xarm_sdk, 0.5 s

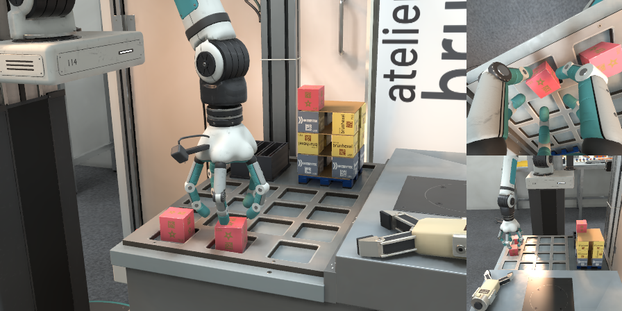R 550 -131 75, 1 0 -100, -24 97 0, 68, tips 0 -42 147, 40 -13 147, 24 34 146, -24 34 146, -40 -13 147. Base. Camera 979 -973 446, -43 86 -28, 90 43 -4
arm.set_servo_cartesian([549.7, -130.7, 75.5, -180.0, 0.6, -166.4])
arm.set_gripper_position(364)
arm.move_thumb(0.0, -42.3, 147.0)
arm.move_index(39.9, -12.9, 146.9)
arm.move_middle(24.4, 33.8, 146.2)
arm.move_ring(-24.3, 33.6, 146.3)
arm.move_little(-39.6, -13.2, 146.7)
base.move(0.0, 0.0, 0.0)

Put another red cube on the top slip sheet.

arm.set_servo_cartesian([550.2, -128.5, 49.1, -180.0, 0.5, -166.4])
arm.set_gripper_position(268)
arm.move_thumb(0.0, -31.3, 147.0)
arm.move_index(30.4, -9.5, 146.9)
arm.move_middle(19.1, 26.3, 147.0)
arm.move_ring(-18.4, 26.0, 147.1)
arm.move_little(-31.1, -9.8, 146.7)
